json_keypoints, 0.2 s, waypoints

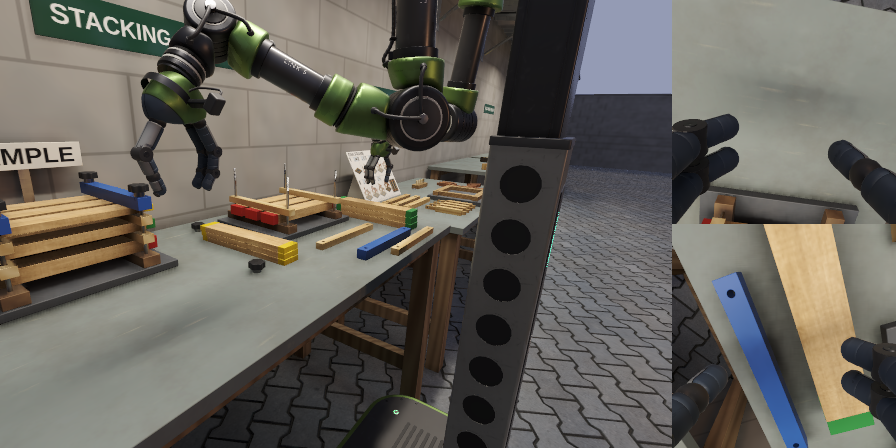R 424 -417 151, 0 0 -100, 23 97 0, 73, tips 0 -45 146, 12 44 146, -12 44 146. L 295 476 257, 0 0 -100, -8 100 0, 57, tips 0 37 145, 12 -37 147, -12 -36 147. Base. Camera -194 780 354, 54 -80 -28, -82 -57 4
{"right": {"points": [424.1, -417.3, 271.0, 413.4, -462.0, 150.9, 434.7, -372.0, 151.1], "thumb": [0.0, -45.4, 146.0], "index": [11.5, 44.0, 146.4], "middle": [-11.5, 44.4, 146.4]}, "left": {"points": [294.9, 475.7, 377.3, 291.9, 513.9, 257.3, 298.1, 437.5, 257.3], "thumb": [0.0, 37.2, 144.9], "index": [11.5, -36.8, 146.8], "middle": [-11.5, -36.4, 146.6]}, "base": [0.0, 0.0, 0.000]}

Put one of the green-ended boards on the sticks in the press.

{"right": {"points": [413.9, -384.8, 256.0, 410.9, -430.9, 135.9, 416.4, -338.1, 136.2], "thumb": [0.0, -45.2, 146.0], "index": [11.5, 44.4, 146.4], "middle": [-11.5, 44.7, 146.4]}, "left": {"points": [295.3, 475.9, 377.2, 292.2, 514.0, 257.2, 298.4, 437.7, 257.2], "thumb": [0.0, 37.4, 144.9], "index": [11.5, -36.0, 146.7], "middle": [-11.5, -35.8, 146.4]}, "base": [-0.1, -0.1, 0.000]}
